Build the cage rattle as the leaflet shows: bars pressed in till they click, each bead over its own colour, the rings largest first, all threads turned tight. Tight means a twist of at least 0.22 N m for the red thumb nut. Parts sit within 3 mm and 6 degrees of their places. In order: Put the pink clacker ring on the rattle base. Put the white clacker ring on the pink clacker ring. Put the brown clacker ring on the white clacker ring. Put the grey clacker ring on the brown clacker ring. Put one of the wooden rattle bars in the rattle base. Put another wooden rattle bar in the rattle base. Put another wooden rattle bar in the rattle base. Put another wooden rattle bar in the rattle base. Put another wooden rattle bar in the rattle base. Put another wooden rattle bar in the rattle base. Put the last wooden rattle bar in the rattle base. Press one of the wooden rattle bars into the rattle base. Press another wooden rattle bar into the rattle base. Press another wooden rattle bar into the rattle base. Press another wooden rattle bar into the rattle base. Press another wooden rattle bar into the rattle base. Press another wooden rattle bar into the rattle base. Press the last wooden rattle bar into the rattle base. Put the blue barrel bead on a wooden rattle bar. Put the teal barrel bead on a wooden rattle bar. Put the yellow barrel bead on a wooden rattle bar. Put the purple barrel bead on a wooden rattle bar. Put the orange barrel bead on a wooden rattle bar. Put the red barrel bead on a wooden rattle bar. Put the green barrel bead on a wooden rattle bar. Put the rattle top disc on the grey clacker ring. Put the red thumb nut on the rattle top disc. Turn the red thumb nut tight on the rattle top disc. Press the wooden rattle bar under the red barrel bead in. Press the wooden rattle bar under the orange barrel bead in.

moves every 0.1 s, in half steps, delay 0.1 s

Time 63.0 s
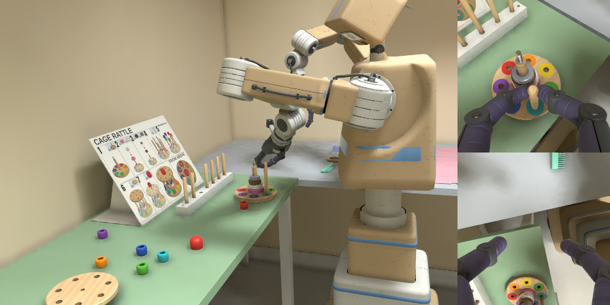C514 R562572640500600500579500439060t500462646i500538646e612488656 L524593574473571565593500538006t500511646i500488646e505518496

L501510499
L503510497
hold
hold
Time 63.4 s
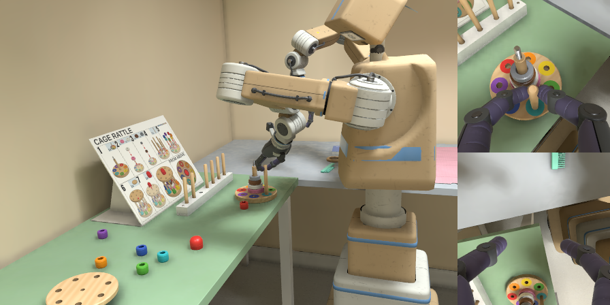C514 R562572640500600500579500439060t500462646i500538646e612488656 L524595574473571566592500538006t500511646i500488646e505520497

L501498499
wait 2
L501498496
L503498497
L501498499
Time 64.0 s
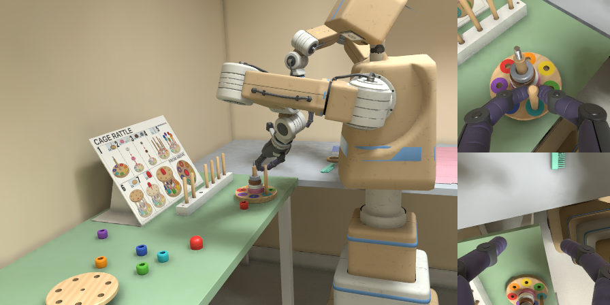C514 R562572640500600500579500439060t500462646i500538646e612488656 L524595574473571566593500538006t500511646i500488646e505519497

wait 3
Lt500492497i500512496
Lt500497499i500504499
Lt500501500i500499500
Lt500503500i500497500
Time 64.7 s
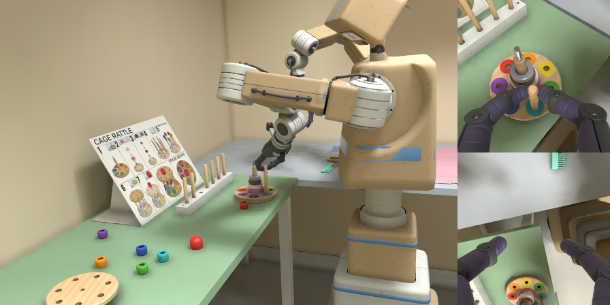C514 R562572640500600500579500439060t500462646i500538646e612488656 L524595574473571565593500538008t500512646i500487647e505519497

Lt500505500i500495500
Lt500507500i500494500
Lt500505500i500496500
hold
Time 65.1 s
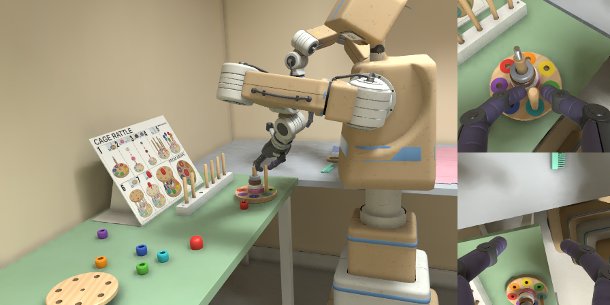C514 R562572640500600500579500439060t500462646i500538646e612488656 L524595574473571565593500538020t500518646i500482647e505520497

L501490496
L497462494
L489434491
L458426485500496500500
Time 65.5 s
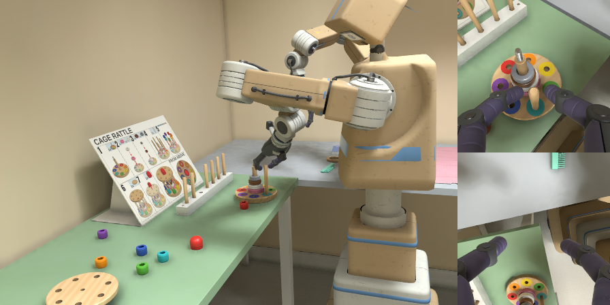C514 R561572640500600500579500439060t500462646i500538646e612488656 L523590574473571566593500538022t500520646i500481647e506514494

L423438478500494500500t500502500i500498500
L399458473500490500500
L390476470500484500500
L390490470500482500500
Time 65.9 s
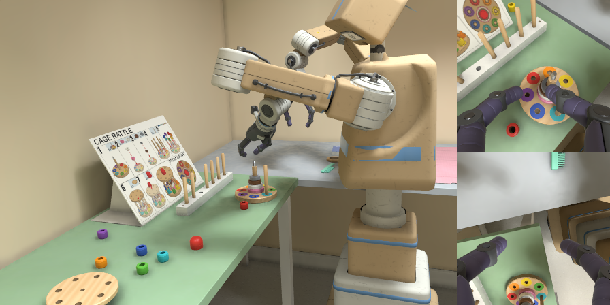C514 R561572640500600500579500439060t500462646i500538646e612488656 L506579569469571564590500543025t500521646i500479647e502512478

L386496469500484500500
L387500467501486501500e494520450
L386504469501486501500e496516462
L389508469501484501500
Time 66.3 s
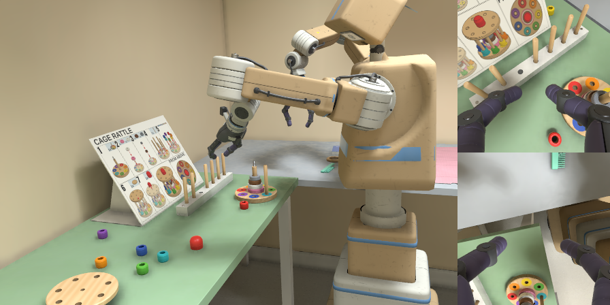C514 R562572640500600500579500439060t500462646i500538646e612488656 L482579563462571560585500553026t500521646i500479647e501515468

L397516472501482501500
L418532476
L442542484
L470530490
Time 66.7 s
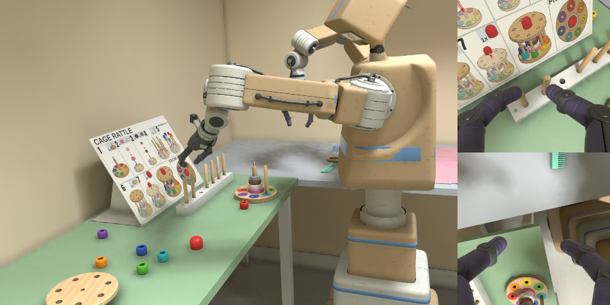C514 R561572640500600500579500439060t500462646i500538646e612488656 L462584558457571556580500560026t500521646i500479647e500521465

hold
L503498497500498500500
hold
hold
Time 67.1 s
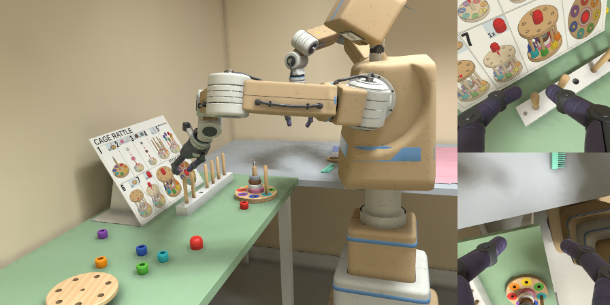C514 R562572640500600500579500439060t500462646i500538646e612488656 L459587557457571556579500561026t500521646i500479647e500522465

L503498500
hold
L501506499
L501522499
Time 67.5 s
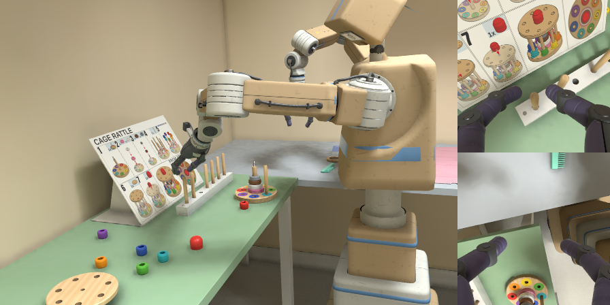C514 R561572640500600500579500439060t500462646i500538646e612488656 L459588557457571556579500561026t500521646i500479647e500523466

L501532499
L503534500
L503526497
L501512499
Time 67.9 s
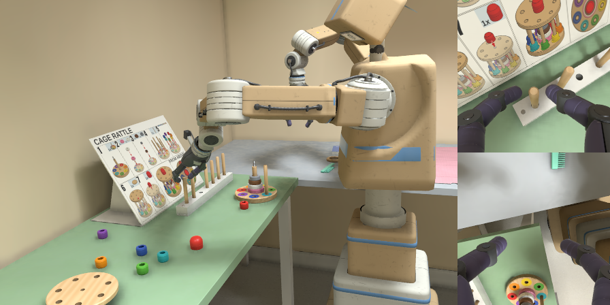C514 R561572640500600500579500439060t500462646i500538646e612488656 L459595558457571556579500561026t500521646i500479647e499527466

hold
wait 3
Lt500495500i500505500
hold
Lt500495500i500505500
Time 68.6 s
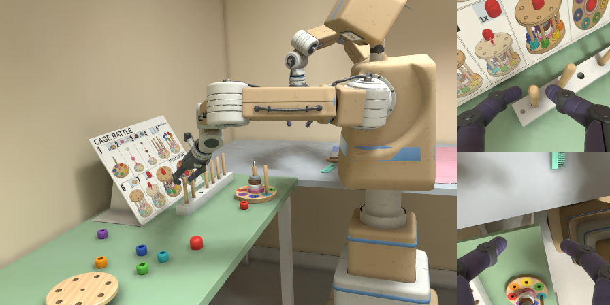C514 R561572640500600500579500439060t500462646i500538646e612488656 L459595558457571556579500561021t500519646i500481647e499527466

Lt500495500i500505500
Lt500495500i500505500
Lt500495500i500505500
Lt500495500i500505500
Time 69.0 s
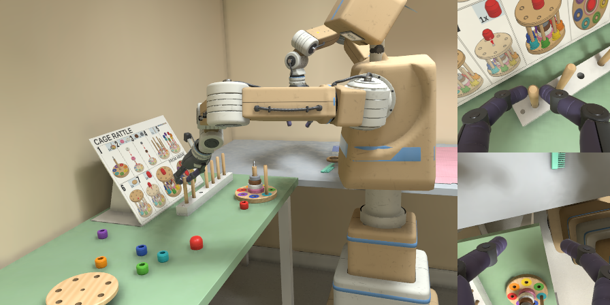C514 R561572640500600500579500439060t500462646i500538646e612488656 L459595558457571556579500561010t500513646i500486647e499527466

Lt500497498i500506497
Lt500494496i500512494
Lt500490495i500517492
L503492497i500515493
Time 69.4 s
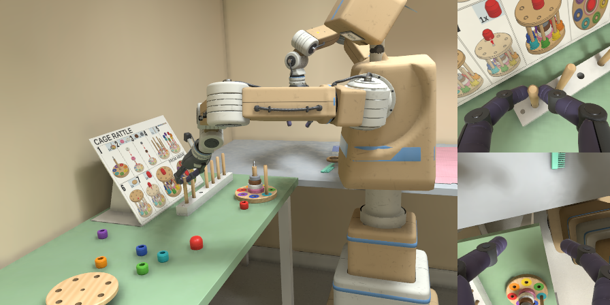C514 R561572640500600500579500439060t500462646i500538646e612488656 L459595558457571556579500561007t500512645i500488646e499527466

L503466497
L504438499
L516424502
L534428506500502500500
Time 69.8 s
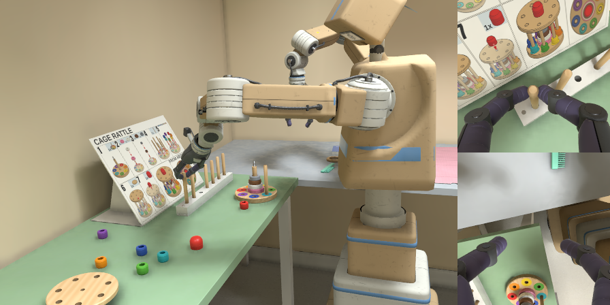C514 R561572640500600500579500439060t500462646i500538646e612488656 L460587558457571556579500561007t500511645i500488646e500521465

L559446512500512500500
L583464517499524501500
L599486518499534501500
L609498520499538501500
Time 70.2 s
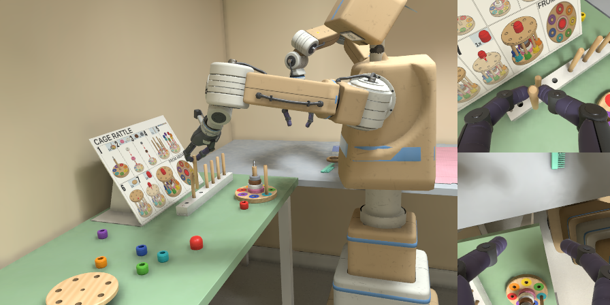C514 R562572640500600500579500439060t500462646i500538646e612488656 L473578561463570560586501552007t500511645i500488646e501516464

L613510521497536500500
L614514523499536499500e498502518
L609520523500538500500e497510520
L603528520500538500500e495518521
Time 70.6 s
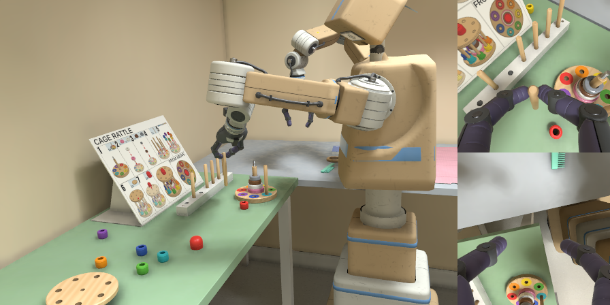C514 R562572640500600500579500439060t500462646i500538646e612488656 L497580566479571567596502528007t500511645i500488646e501517467

L585542515500526500500
L559548509
L530532505
L511510500
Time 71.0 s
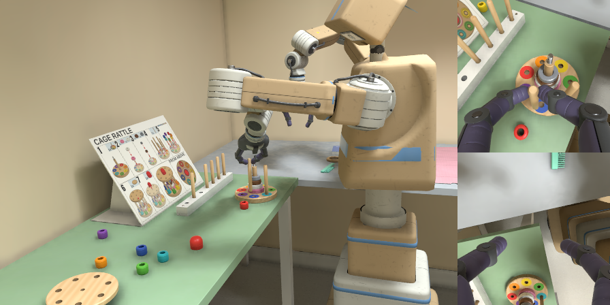C514 R561572640500600500579500439060t500462646i500538646e612488656 L513589569489571569599503513007t500511645i500488646e500522472

hold
hold
L500500503500500497500
L500502508501500496500
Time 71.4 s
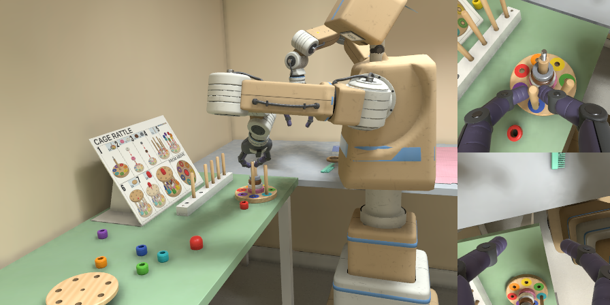C514 R562572640500600500579500439060t500462646i500538646e612488656 L513590569489571570599502513007t500511645i500488646e500523472

L500506508
L501510501
L501512499
L500510497
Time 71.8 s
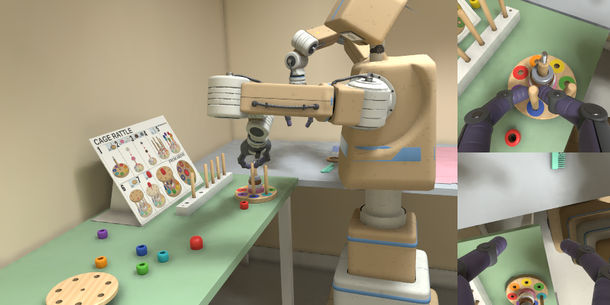C514 R561572640500600500579500439060t500462646i500538646e612488656 L513592571491571570599500513007t500511645i500488646e499525473

L500510497
L501510496
L503506497
hold
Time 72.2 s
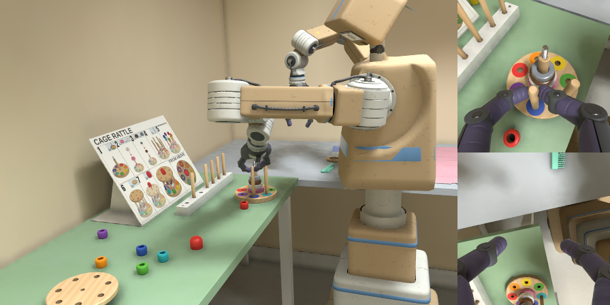C514 R562572640500600500579500439060t500462646i500538646e612488656 L513595571490571570599500513006t500511645i500488646e499527473

hold
Lt500495498i500508497
Lt500499500i500501500
Lt500502500i500498500
Lt500504500i500496500
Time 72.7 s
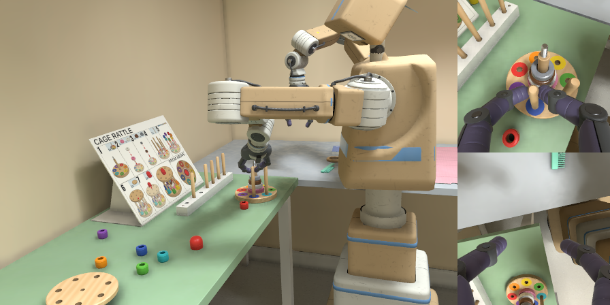C514 R562572640500600500579500439060t500462646i500538646e612488656 L513595571490571570599500513009t500512646i500487647e499527473

Lt500506500i500495500
Lt500506500i500495500
hold
Lt500501500
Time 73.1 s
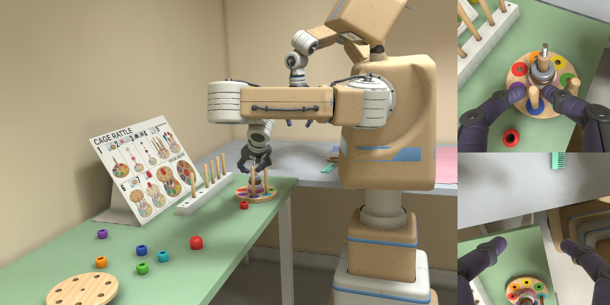C514 R562572640500600500579500439060t500462646i500538646e612488656 L513595571490571570599500513020t500519646i500482646e499527473

L500476500
L497440503
L479420518
L450428546
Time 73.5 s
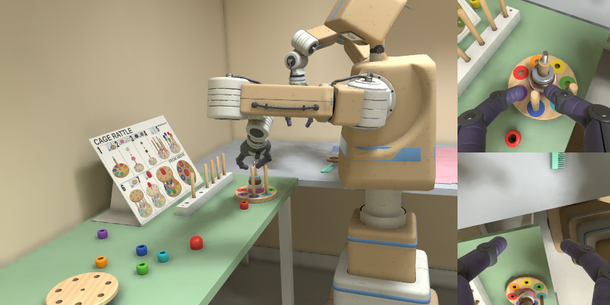C514 R561572640500600500579500439060t500462646i500538646e612488656 L512587572490571570599501513022t500519646i500481646e500520473

L427454568t500502500i500498500
L415486579
L410508585
L410526585e519514591
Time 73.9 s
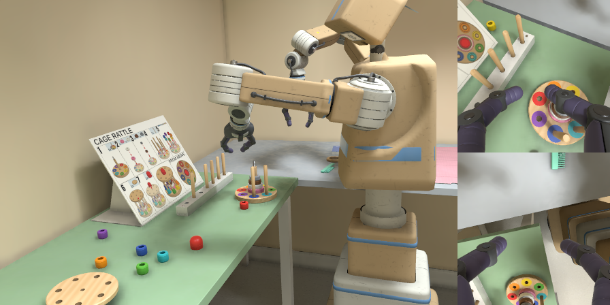C514 R561572640500600500579500439060t500462646i500538646e612488656 L496580587491571570599500513025t500521646i500480646e502520485

L417530575e528504595
L428528564e533512591
L448520545e527518568
L477508519e514518534
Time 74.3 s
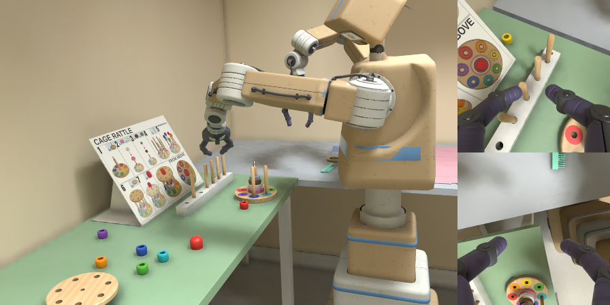C514 R562573640500600500579500439060t500462646i500538646e612488656 L480586602492571569599500513025t500521646i500479647e508522503

Le504508510
hold
hold
hold
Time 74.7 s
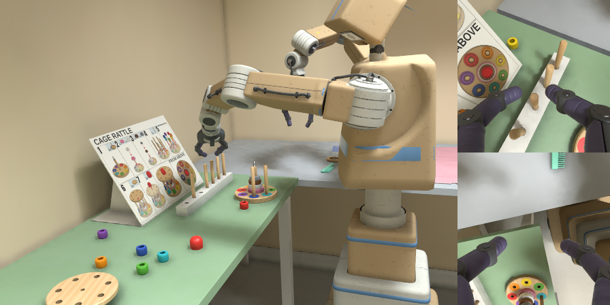C514 R562572640500600500579500439060t500462646i500538646e612488656 L478587604491571570599500513025t500521646i500479647e508522504

L503516497
L501530496
L501538496
L501530496
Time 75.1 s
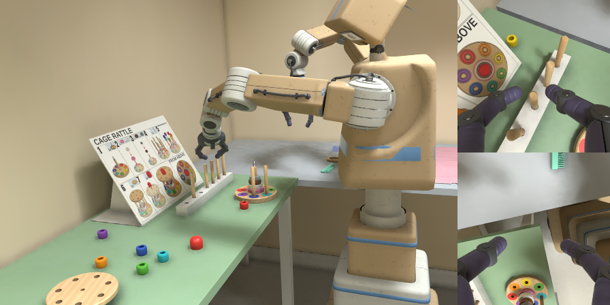C514 R562572640500600500579500439060t500462646i500538646e612488656 L478591604491571570599500513025t500521646i500479647e508525505

L503518497
hold
hold
hold
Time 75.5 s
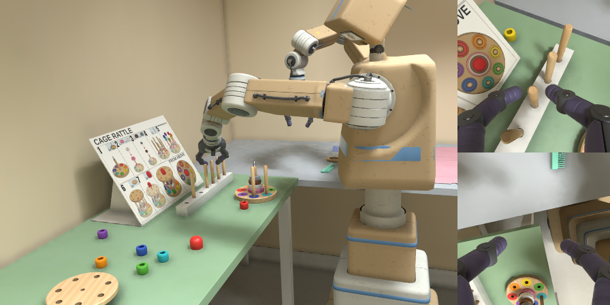C514 R562572640500600500579500439060t500462646i500538646e612488656 L478595604490571570599500513025t500521646i500479647e508527505

hold
hold
L500496494
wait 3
Lt500496500i500505500
hold
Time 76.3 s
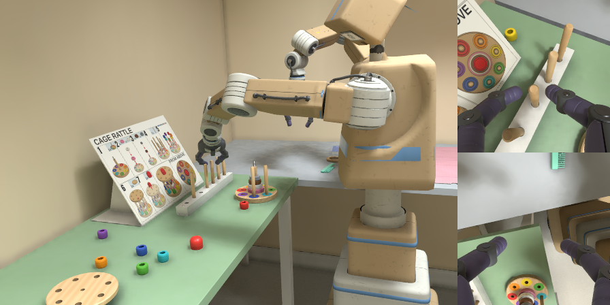C514 R562572640500600500579500439060t500462646i500538646e612488656 L478595603490571570599500513025t500521646i500479647e508527505

Lt500496500i500505500
Lt500496500i500505500
Lt500496500i500505500
Lt500496500i500505500
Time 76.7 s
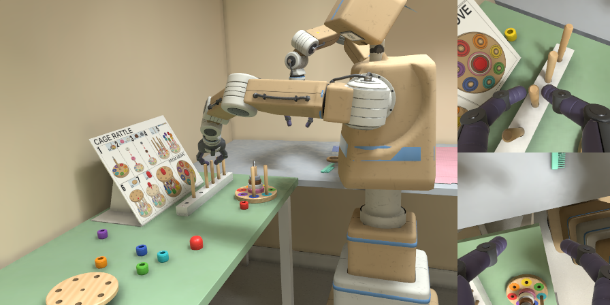C514 R562572640500600500579500439060t500462646i500538646e612488656 L478595603490571570599500513013t500515646i500486647e508527505

Lt500496500i500505500
Lt500499500i500503499
Lt500495498i500509496
Lt500491496i500514493
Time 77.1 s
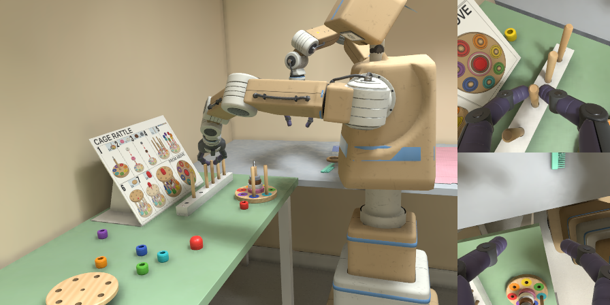C514 R562572640500600500579500439060t500462646i500538646e612488656 L478595603490571570599500513009t500513646i500488647e508527505

L503478497t500489495i500515493
L503444497t500489495i500515493
L511418497
L530412499
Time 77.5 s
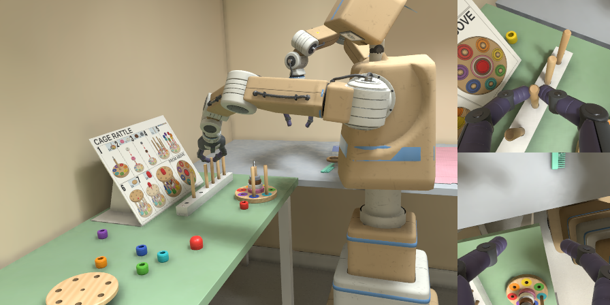C514 R561572640500600500579500439060t500462646i500538646e612488656 L478588603490571570599500513006t500512645i500489646e508521503

L561426499
L595448500
L622468496
L632486489499500501500
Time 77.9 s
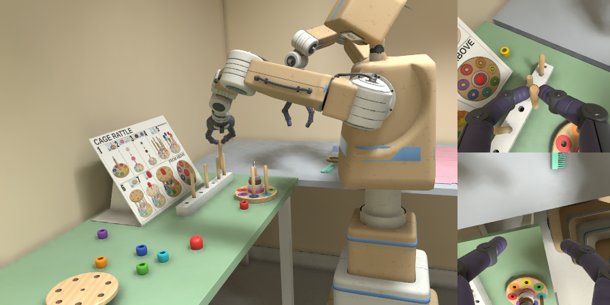C514 R562572640500600500579500439060t500462646i500538646e612488656 L493575604490571570599501513006t500512645i500489646e509510500

L626494469
L617498442499502501500
L600508419
L579530409497500500500
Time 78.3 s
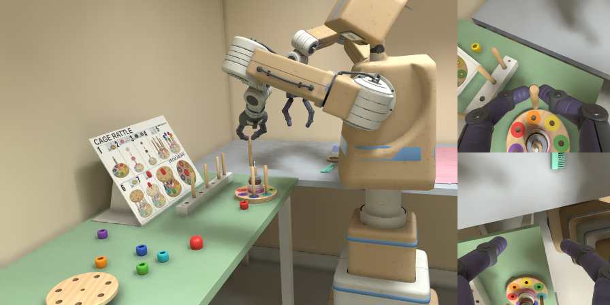C514 R562572640500600500579500439060t500462646i500538646e612488656 L518574596489571570599502513006t500512645i500489646e510504496

L553554423497500500500
L529576452
L513566479
L506534492
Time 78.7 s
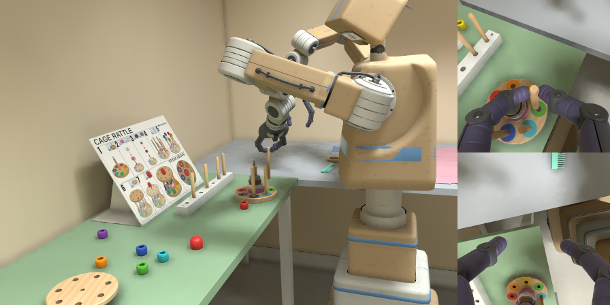C514 R562572640500600500579500439060t500462646i500538646e612488656 L528587583489571569599503513006t500512645i500489646e507511495

hold
hold
hold
L499502501503500497500
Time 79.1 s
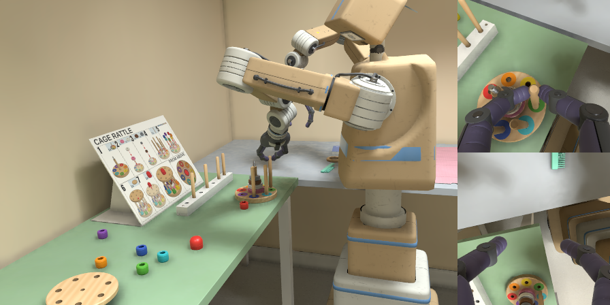C514 R562572640500600500579500439060t500462646i500538646e612488656 L528589583489572569599503513006t500512645i500489646e507511495

L497506506504500496500
L499508504
L501508501501500499500
L503510497
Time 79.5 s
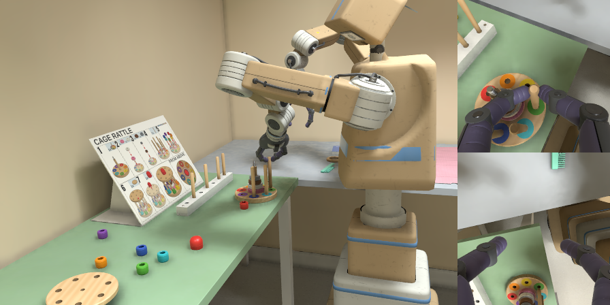C514 R561572640500600500579500439060t500462646i500538646e612488656 L528591584490571570599501513006t500512645i500489646e505515495

L501512496
L501512496
L501510499
L501506499
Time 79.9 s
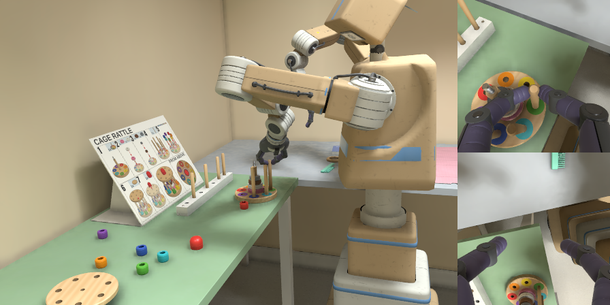C514 R562572640500600500579500439060t500462646i500538646e612488656 L528594584491571570599500513006t500512645i500489646e505517495

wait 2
Lt500492497i500511496
Lt500497499i500504499
Lt500501500i500499500
Lt500503500i500497500
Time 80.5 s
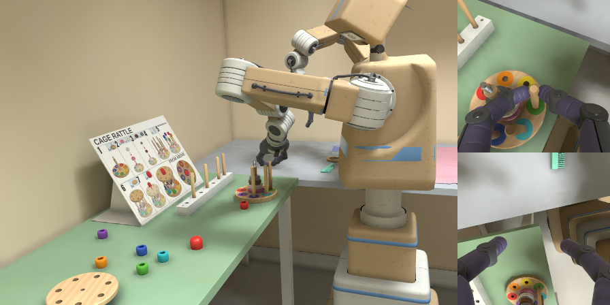C514 R562572640500600500579500439060t500462646i500538646e612488656 L528594584491570570599500513008t500513646i500488647e505517495

Lt500505500i500495500
Lt500506500i500494500
Lt500504500
hold
